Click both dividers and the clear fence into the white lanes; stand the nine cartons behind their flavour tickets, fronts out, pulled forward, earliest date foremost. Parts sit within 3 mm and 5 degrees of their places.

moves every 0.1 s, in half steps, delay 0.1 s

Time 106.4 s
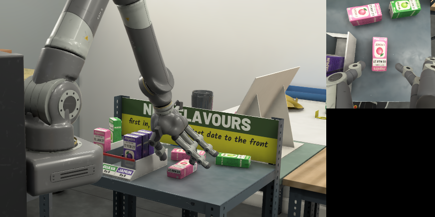C511 R514622667526591532585494448084t500445676i530623658m500552678r470622659e464475602

Rm500499500r500502498
R500506500t500509500m500491500
R497514499t500512500m500488500
R497526497t500512500m500488500
R497536499t500512500m500488500
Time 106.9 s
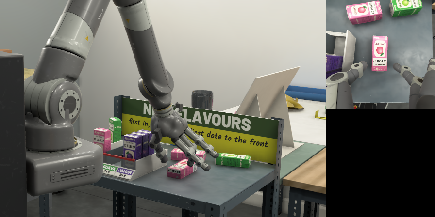C511 R514625667526591532585494448065t500454676i530625657m500542678r470622660e465477605

R497534499t500512500m500488500
R500526500t500512500m500489500
R500518500t500503499m500496499
R500510500t500503499i500497502m500493498r500500499
Rt500505498i500493506m500489497r500496504
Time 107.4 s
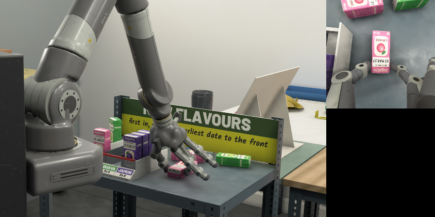C511 R514631667526591532585494448048t500463676i530624658m500533678r470621660e468480609

R500504500i500493506r500492506
Rt500508498i500492506m500489497r500492506
Ri500492506r500492506
Ri500492506m500489498r500492505
Ri500492505r500493504
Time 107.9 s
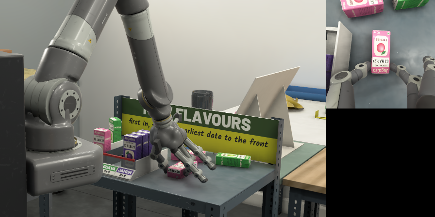C511 R514631667526591532585494448046t500463676i530613666m500532677r470610669e468480609

Ri500492505r500497502
Ri500492505r500495503
Ri500492505r500494503
Ri500492504r500497502
Ri500495502r500497501
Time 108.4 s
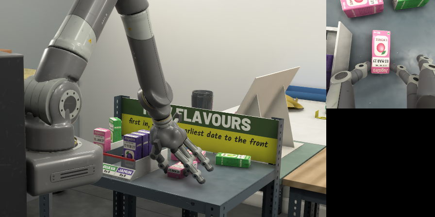C511 R514631667526591532585494448046t500463676i530601674m500532678r470601674e468480609

Ri500497501r500497501
R500498500i500497501r500498501
R501492502500498500500i500496501r500497501
R504476505r500496501
R507456508503498501500r500497501
R509444514503498503500r500497501
